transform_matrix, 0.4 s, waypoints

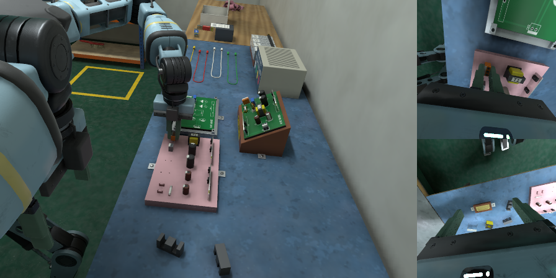R 317 -181 221, 0 0 -100, 0 100 0, 110. L 405 281 22, 0 0 -100, 100 -2 0, 12. Base. Camera 499 -446 545, 2 81 -59, 99 5 9
right matrix: -1.000 0.000 0.000 0.317 0.000 1.000 0.000 -0.181 0.000 0.000 -1.000 0.221; gripper: 0.110
left matrix: 0.015 1.000 0.001 0.405 1.000 -0.015 -0.003 0.281 -0.003 0.001 -1.000 0.022; gripper: 0.012
base: 0.000 0.000 0.000

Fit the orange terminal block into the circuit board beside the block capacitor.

left matrix: 0.271 0.963 -0.006 0.407 0.963 -0.271 -0.002 0.329 -0.004 -0.005 -1.000 0.049; gripper: 0.008
